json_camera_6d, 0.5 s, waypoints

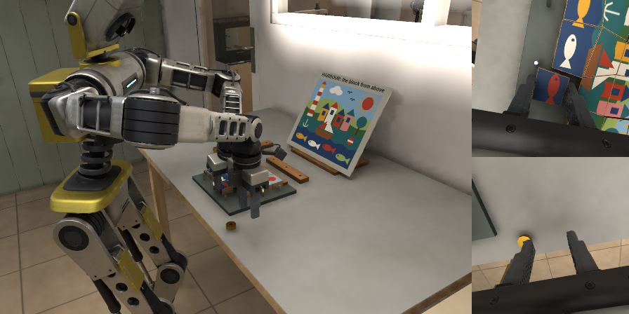R 32 125 949, 5 91 42, 50 34 -80, 45. L -33 85 1168, -10 76 64, 88 -24 42, 40. Base. Camera 601, -5 -91 -42
{"right": {"position": [0.032, 0.125, 0.949], "rotation": [0.864, -0.249, 0.437, 0.500, 0.342, -0.795], "gripper": 0.045}, "left": {"position": [-0.033, 0.085, 1.168], "rotation": [-0.473, -0.600, 0.645, 0.876, -0.240, 0.419], "gripper": 0.040}, "base": [0.000, 0.000, 0.000]}

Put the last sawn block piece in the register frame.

{"right": {"position": [0.031, 0.125, 0.950], "rotation": [0.868, -0.248, 0.431, 0.495, 0.345, -0.798], "gripper": 0.045}, "left": {"position": [-0.035, 0.081, 1.168], "rotation": [-0.493, -0.449, 0.745, 0.862, -0.371, 0.346], "gripper": 0.043}, "base": [0.000, 0.000, 0.000]}
